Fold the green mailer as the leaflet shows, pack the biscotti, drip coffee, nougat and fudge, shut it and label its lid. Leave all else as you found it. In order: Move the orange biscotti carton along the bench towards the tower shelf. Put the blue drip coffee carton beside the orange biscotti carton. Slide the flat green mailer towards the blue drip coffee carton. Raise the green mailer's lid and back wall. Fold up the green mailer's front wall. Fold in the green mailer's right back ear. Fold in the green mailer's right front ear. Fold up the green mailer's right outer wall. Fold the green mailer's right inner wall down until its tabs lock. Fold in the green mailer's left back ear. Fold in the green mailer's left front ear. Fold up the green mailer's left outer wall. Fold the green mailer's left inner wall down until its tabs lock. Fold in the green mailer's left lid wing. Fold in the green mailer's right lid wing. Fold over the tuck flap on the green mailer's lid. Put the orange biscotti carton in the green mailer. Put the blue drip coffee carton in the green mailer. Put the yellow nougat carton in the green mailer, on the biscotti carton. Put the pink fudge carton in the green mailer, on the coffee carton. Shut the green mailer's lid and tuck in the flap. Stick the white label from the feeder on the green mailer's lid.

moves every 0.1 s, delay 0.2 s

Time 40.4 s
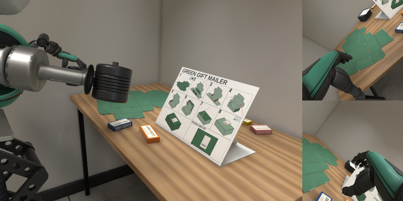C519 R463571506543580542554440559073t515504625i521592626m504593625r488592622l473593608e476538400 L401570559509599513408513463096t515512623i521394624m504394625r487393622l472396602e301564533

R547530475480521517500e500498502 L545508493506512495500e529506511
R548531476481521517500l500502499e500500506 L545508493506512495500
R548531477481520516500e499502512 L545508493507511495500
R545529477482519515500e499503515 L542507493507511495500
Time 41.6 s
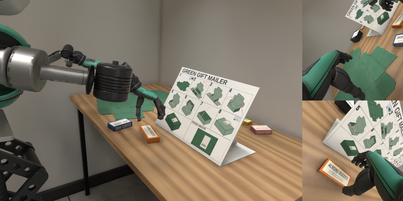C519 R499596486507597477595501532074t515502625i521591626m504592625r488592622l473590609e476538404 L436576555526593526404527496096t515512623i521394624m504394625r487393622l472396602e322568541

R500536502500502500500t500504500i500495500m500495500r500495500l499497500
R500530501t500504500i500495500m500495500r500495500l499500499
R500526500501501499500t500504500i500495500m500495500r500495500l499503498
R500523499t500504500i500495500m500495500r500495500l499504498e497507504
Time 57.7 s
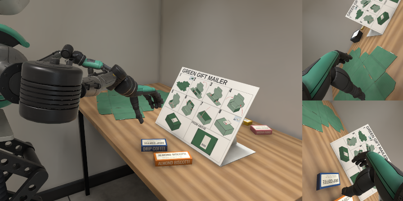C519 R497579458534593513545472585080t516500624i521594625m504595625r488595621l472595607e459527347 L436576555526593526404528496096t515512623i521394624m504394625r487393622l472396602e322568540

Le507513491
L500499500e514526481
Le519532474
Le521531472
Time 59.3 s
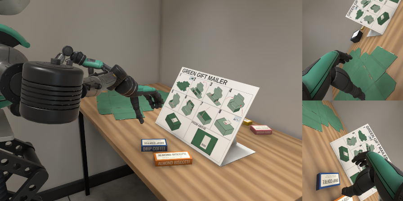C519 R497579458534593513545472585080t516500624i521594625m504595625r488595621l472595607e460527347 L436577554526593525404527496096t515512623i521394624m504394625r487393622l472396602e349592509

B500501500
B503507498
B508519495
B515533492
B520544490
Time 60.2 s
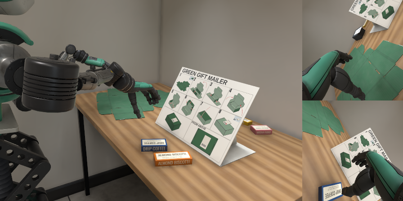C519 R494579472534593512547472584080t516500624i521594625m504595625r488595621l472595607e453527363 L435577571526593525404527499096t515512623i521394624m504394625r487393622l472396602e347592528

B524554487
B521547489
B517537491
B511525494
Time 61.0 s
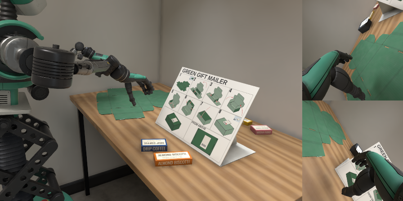C519 R488579503535593509552473581080t516500624i521594625m504595625r488595621l472595607e441527395 L436577605528593522404527505096t515512623i521394624m504394625r487393622l472396602e345592566

hold
hold
hold
hold
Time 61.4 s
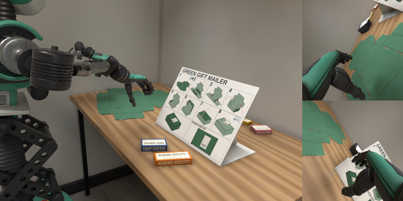C519 R488579501535593510552472581080t516500624i521594625m504595625r488595621l472595607e441527395 L436576603528593523404527505096t515512623i521394624m504394625r487393622l472396602e345592566

hold
Lt504498501i500498499
Lt530479502i501490496m500493499r500498499
Lt555449491i503474485m500482496r499488496l498497498
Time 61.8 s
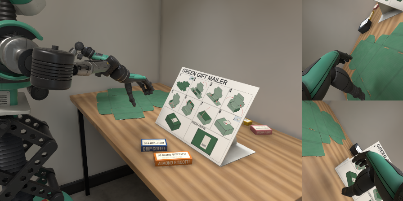C519 R488579502535593510552472581080t516500624i521594625m504595625r488595621l472595607e441527395 L436576603528593523404527505096t515512623i521394624m504394625r487393622l472396602e345592566

Lt554422471i505467477m500469489r497480491l494491493
Lt520412454i505472477m500463480r496468480l490485487
Lt489433460i503483483m501476485r496476482l490483483
Lt480463477i501493492m501488490l494489488
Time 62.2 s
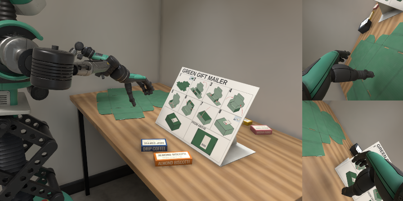C519 R488579502535593510552472581080t516500624i521594625m504595625r488595621l472595607e441527395 L436577603528593523404527505077t570466615i524372613m504375621r486381618l470394601e345592566

Lt486485490i500496495m500494494r499494494l497494493
Lt494494496l498496495
Rt503501501i500503500 Lt495496498l499497497
Rt527516501i501515496m500508500r500503500l500501500 Lt496498500i501497496l499498497
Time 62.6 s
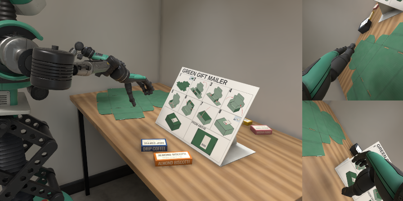C519 R488579502535593510552472581080t516500624i521594625m504595625r488595621l472595607e441527395 L436577603528593523404527505030t561399576i526360601m505349604r482357599l461380589e345592566

Rt551543490i503528489m500525498r499512498l498506497 Lr500499499l500498498
Rt553568471i505538479m500540492r497530491l495512493 Lt501501501r500500499
Rt524579455i504533477m501543482r496538484l490524482 Ll500500499
Rt492564460i503519484r496532483l490524480 Lt501500500
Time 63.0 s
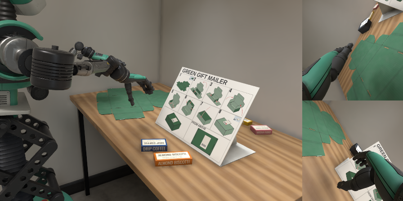C519 R488579502535593510552472581077t544515625i522609621m504605625r487599621l472596606e441527395 L436577603528593523404527505028t556396574i526359600m504347602r482355597l460377586e345592566

Rt481537476i501509491m501512491r498517488l493515487 Lt499499500
Rt489514491m500508492r499509491
Rt491505498m500506494l499500499 Lr500500501
R494506506500499502500l500501499 L499508502498501501500e493499506
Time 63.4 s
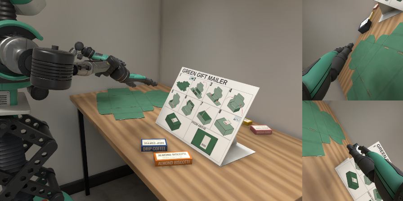C519 R488579502535593510552472581031t564598578i526641599m505647608r483640603l462619590e441527395 L436577603528593523404527505028t557397574i527359600m504347602r482355597l460377585e345592566

R482518520500496505500t496502499m500502498l500502497 L498525507495504503500e483498512
R471529532501494507500r500501499l499503496 L496540513492506505500r500501500
R467533538501493508500t500501499l500500499 L495546516491507505500l500500501
R467534538501493509500l500499501 L496545514491507505500
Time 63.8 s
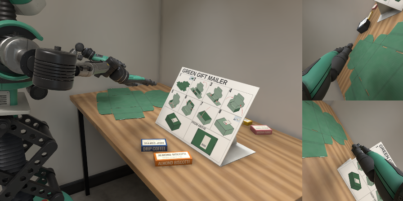C519 R487581503533594510552473581030t556603576i526643597m505653603r483644598l461621588e443528397 L436579604527594521404526505028t556396574i527359600m504346602r482355597l460377585e342592568

R468534537501493509500l499502497 L496544513491506505500
R468534535501494508500l499503496 L497542512492506505500
R469534534501494508500e515518533 L497539509494505504500
R474534529501495507500e511518528 L498534506496503502500
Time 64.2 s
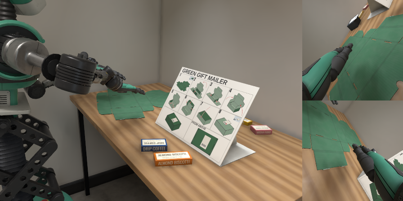C519 R473594518520597513546478586029t556604574i526643597m505653602r482645597l461619590e451534409 L433597609522597507403521512028t556396574i527359600m504346602r482356597l460377585e338591570

R482535519501496505500e506518522 L499530503498501501500
R490535509e501518514 L500527501
R497534503 L500525500500500500500
R500526500 L500520500
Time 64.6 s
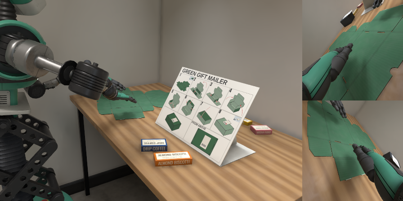C519 R461608531509598515542483589029t556604574i526643597m505653602r482645597l460620589e456542421 L432612612517598497403518516028t556396574i527359600m504346602r482355597l460377585e338591571

R500515499 L499512500
R500503500
hold
hold
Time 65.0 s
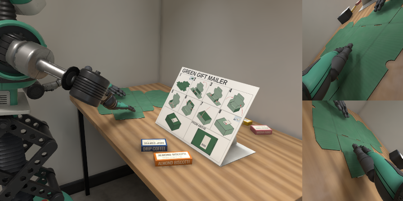C519 R459621532507599516541483590029t556604574i526643597m505653602r482645597l460620589e455548423 L432622612517598497403517516028t556396574i527359600m504346602r482355597l460377586e337592569

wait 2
Re498504498
Re493513495
R499500500e488522492
R499500500500499500500e485525491
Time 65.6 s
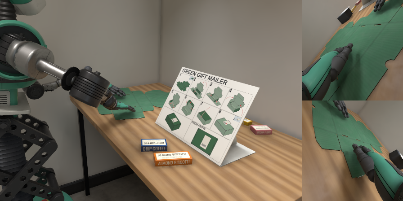C519 R459621532507598516541483590029t556604574i526643597m505653602r482645597l460620589e455548423 L432622612517598497403517516028t556396574i527359600m504346602r482355597l460377586e337592569

Re483526492
R499500500e481526494
Re480527495
Re479527497
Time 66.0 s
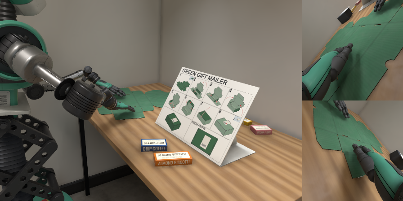C519 R459621533507598516540483590029t556604574i526643597m505653602r482645597l460620589e449557420 L432622612517598497403517516028t556396574i527359600m504346602r482355597l460377586e337592569

R499500500500500501500e477528498 L500500499
R499500501e474529501
R499500501e471530503
Re469530505
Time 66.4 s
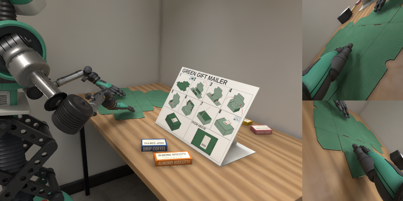C519 R459621532507598516541483590029t555604574i526643597m505653602r482645597l460620589e441568418 L432622612517598497403517516028t556396574i527359600m504346602r482355597l460377586e337592569

R499499501e467529508
Re464529511
R499499501500499500500e461528515
Re459527519
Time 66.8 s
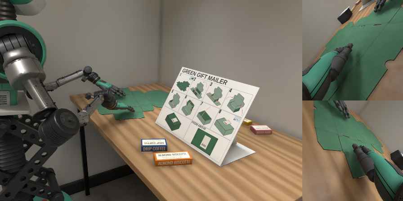C519 R459621532507599516541483590029t555604574i526643597m505653602r482645597l460620589e429580420 L432622612517598497403517516028t556396574i527359600m504346602r482355597l460377586e337592569

R499499501e458525523
R499499501500500499500e457522528
Re456519532
Re466512527
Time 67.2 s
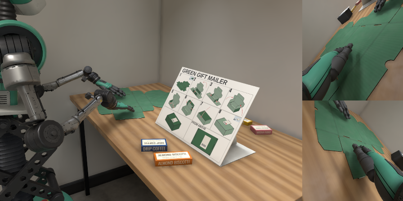C519 R459621532507599516541483590029t555604574i526643597m505653602r482645597l460620589e412591427 L432622612517598497403517516028t556396574i527359600m504346602r482355597l460377586e337592569

R499500501500500500500
hold
hold
hold
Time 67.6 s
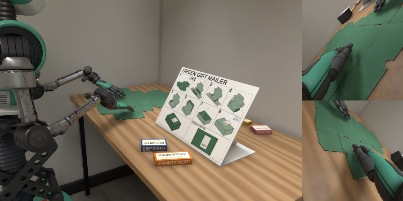C519 R459621532507598516541483590029t555604574i526643597m505653602r482645597l460620589e399596436 L432622612517598497403517516028t556396574i527359600m504346602r482355597l460377586e337592569

hold
R501503499 L500504501
R503508499 L501508501
R504511498 L502510501
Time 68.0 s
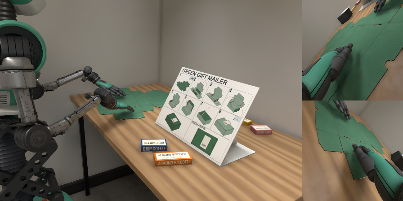C519 R459621532507598516541483590029t555604574i526643597m505653602r482645597l460620589e399596436 L432622612517598497403517516028t556396574i527359600m504346602r482355597l460377586e337592569

R504510498 L502509501
R504510498 L501510501
R503510498m499499501 L501509501500501500500
R502509499 L500508501i500498497
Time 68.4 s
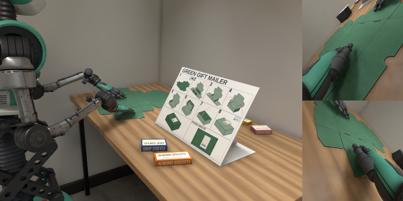C519 R461625532507598516541482590030t555604574i526643597m506655600r482645597l460620589e399596436 L433626612517598497403517516028t556396574i527359600m504346602r482355597l460377586e337592569

R501508498m498496504 L500507500i500498497
R500507491498500501500r499498502 L496506491m501502502e496504492
R498506482498499502500m497496505 L491505482500502502500i500499498m501503503r500501501e491506487
R496505475i500497503m497497504r499497503 L487504476500503502500i501500498m501503504
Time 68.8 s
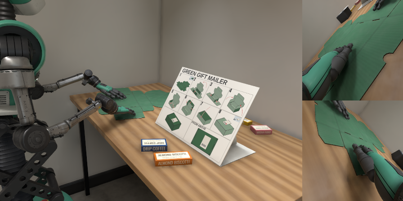C519 R461626532509598518540480589032t555604574i527645595m506657597r483647595l460620589e399596435 L433628612519598497403519517030t556396574i526357597m504345599r482355597l460377585e337592569

R495505473497499502500m498496506r500497504 L486503475500504503500i502500498
R495505474497498502500i500496504m498495507 L486503475500504503500i503500498m502504505r501501502
R496505475i500497504m499493509r500496505 L486504476500504502500i503500498
R496505475497498502500m499491511 L486504476500503502500i503500497m503505506
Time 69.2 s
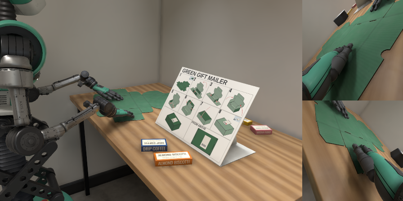C519 R460626523509598518538480590032t555604574i527645594m504658597r482647595l460620589e397594427 L428628604519598496404519519031t556396574i525356597m503344599r482355597l460377586e333594563

R495505474i500497504m499490511r500495505e493493481 L486504475500504503500i502499496r501500501
R495505473497499502500i499496505r500495506e492492481 L487503475500504503500
R495506473497499502500i499496505m499490510e493491481 L487503475500504502500i500500499r501500501
R495507474497498503500r500496505e495490480 L486503476500504502500i499499501r501503503
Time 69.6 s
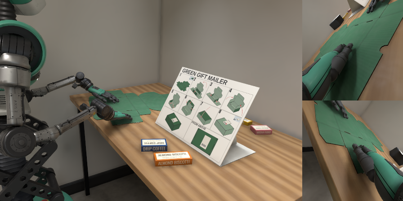C519 R459626515509598519536479591031t555604574i527645595m504656599r482646596l460620588e395591418 L424628596519598496405520522031t556396574i528356595m503344599r482354597l460377586e326596558

R495507474m499491510r500496504 L486503476500504502500r501504505e481499494
R495507474496499503500i499497503m499491510r500497503 L486504475500504503500i499501503m503506507r501505505e477496501
R494507473496499502500m500490510 L486504475500504503500i499502503m503506506r501500499
R494507473496498502500m500489511r500496504 L486504475500504503500
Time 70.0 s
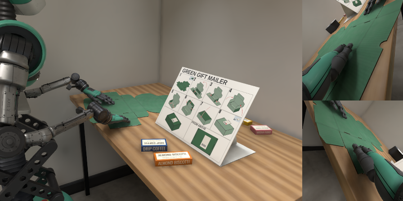C519 R457626504508598520533479592030t555604574i527644597m504655600r482645597l460621588e392587410 L418628585519598495406520527031t556396574i527354594m504345600r482356598l460377585e319596553

R495507473 L486504475500504503500i500501501m503507507
R495507473496499503500m499489511 L486504475500504503500m503509509
R495507473496499503500m499489512 L486504475500505502500r501501501
R494507473496498503500 L486504476500505502500r501501502
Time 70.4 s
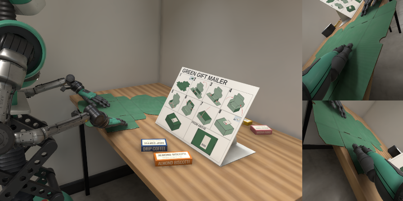C519 R455626495508598520531479593030t555604574i527643597m505655600r482645597l460621588e390582402 L414628576519598494407520531031t556396574i527356596m504345599r482355597l460377586e311594550

R494507473m499488513 L486504476500504503500i500501501r501502502
R494507473496499503500 L486504475501504503500i500502502m503509509r501501501
R494507473496499503500 L486504475501504503500r500501501
R494507473497498503500m499488512 L486504475501504503500m503508509r500501502e488495489
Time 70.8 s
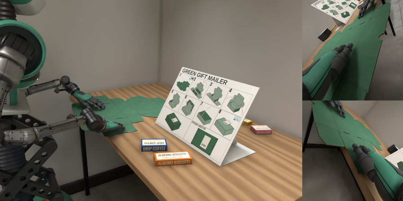C519 R454626486508598520529479593030t555604574i527643597m505655600r482645597l460621588e387575395 L409628568519598493408520534030t556396574i527356596m504345600r483355597l460377586e305593546

R495507475 L487504477500504503500e489495489
R497506482i498497503m499487512 L491504485r500501501
Rm499486513r500497504 L495504493m503510510
Lm503510510
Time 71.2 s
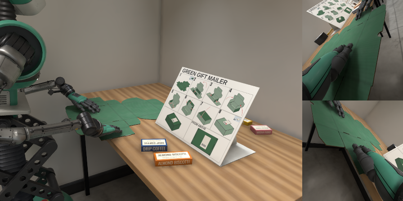C519 R452626476507598521526478594030t555604574i527643597m505655600r482645598l460621588e383569390 L404628557519598492410521538030t556396574i527357597m504346600r483355598l460377585e299590541

Lm503510511
R499507496496500502500m498486513
Ri499498503r500498503
Rm498486514r500498502
R501507496i500498502r500496504l500499501 L498504497
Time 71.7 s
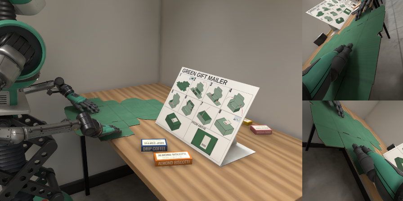C519 R451626476507598521526478594029t555604574i526642598m505654601r482644598l460621588e382568389 L404628557519598492410521539030t556396574i527357597m504346601r483355598l460377585e298590540

R504507494496498503500i500498502l500502497 L497504493501499504500m503511510
R507507493496497503500r500498502 L496505490501498504500
R509507492496497502500 L496505488501497503500m504510510r500499500e493496494
R509507492496497502500i499499501m498485514 L496505488501497503500e491495498
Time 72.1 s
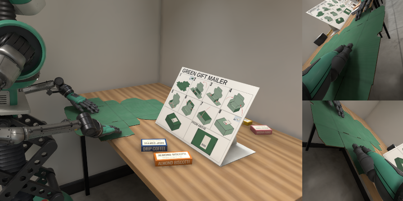C519 R452626475507598521524478594029t555604574i527643598m505654601r483644599l461619590e383568389 L404627556519598492410521538029t556396574i527357597m503346601r483356598l460377585e298590539

R509507493495497503500m497485514 L495505487501497503500m505511511e491495499
R507506494495498503500r498499501 L496504490m505511511r500500499e494497500
R505507495m496485514 L498504494501500504500i501500501r500501500e498499501
Rm495485514 L499504497
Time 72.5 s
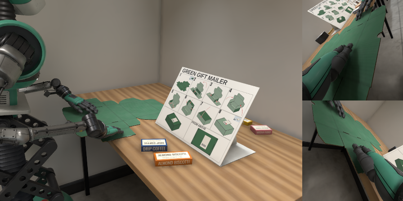C519 R455626474506598521519478596029t555604574i527643598m506654601r483644598l461621588e387568389 L402628552520598493408521532029t556396574i527357597m503346601r482355597l460377585e294587537

Lm506511511
R501507497m494485514r499499501 Li500500499
R501504497i499500501 Lm506510510
R501490497m493484514 L499500499i499503503
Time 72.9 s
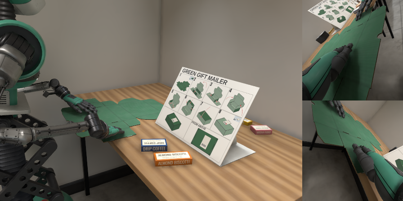C519 R456626473505598521517478596029t555604574i527643597m507654601r482644598l461621588e388568389 L402627550520598493407521531029t556396574i527357598m503347602r483356598l460377586e293587536

R503475498496502504500r499499500 L499495499i499499498
R511468502497506513500i501501498m495488510r500501499 L499491499i499498496
R518470507499511523500i501502497m500499501 L499490500502502502500
R523472509501513528500m503508494r501501499 L501492504504504499500i501497496m501506505
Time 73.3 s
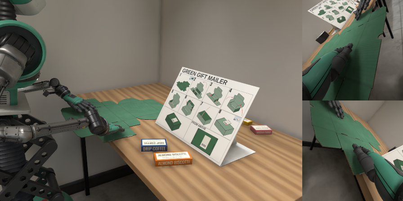C519 R456621473503598519518481596023t555604574i526643598m501642612r481643599l461621588e389567388 L402626550519598493407520531026t556396574i527360601m506349605r483356598l460377586e293587537

R524474510502514529500i501502497m504510492 L503496509506507496500i500501500m501504504
R523474510502514529500m503510491 L504498512508508494500m497493494
R523475510502514529500m502507492 L504499512508509494500i500497496m496491492
R521477510502513529500i500502497 L504499511508509494500i501495494m496491491
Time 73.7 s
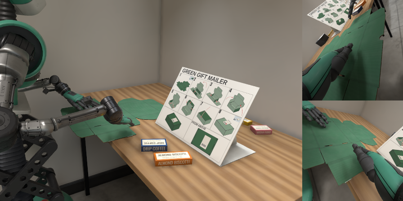C519 R463610476473594522539490592025t556604574i526642599m503646610r482644598l461621588e405566389 L403623552520598497409520537022t556396574i526360601m509357612r483356598l460377585e293587540

R520480510502513529500 L504499512508508494500m498496495
R518484510502513528500l500499501 L504500512508508493500m499498497e499498512
R516487510502514528500l499502497 L504499512507508493500
R514491510502514528500 L504499511507509493500
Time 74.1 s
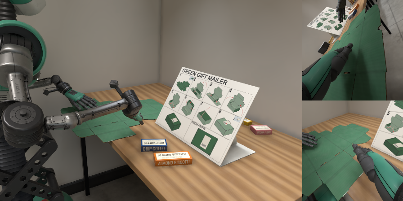C519 R470600481442575532555507583028t555604574i527641600m504653602r482645597l461621588e420564394 L404622557528596506416522550028t556396574i526359601m505347603r483356598l460377585e292586547

R513493511502514528500 L504499511508509493500i500501500
R511494511503513528500 L504500512508508494500i500497496
R510495511503513528500 L504500512508508494500
R510496511502513529500 L504501512508508493500
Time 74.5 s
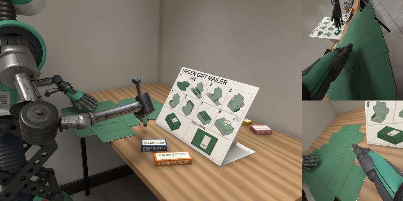C519 R476594486425547546563530572028t555604574i526641600m504653602r482645597l460620588e426566399 L407622562539592512426524562028t556396574i526360601m505347602r483356598l460377585e292585553

R510496511502514529500 L504502511507508493500
R509497511502514528500 L503506509505506496500
R508497511502513528500 L502509505503503497500i500501500
R509497512502513528500 L500510502502501497500
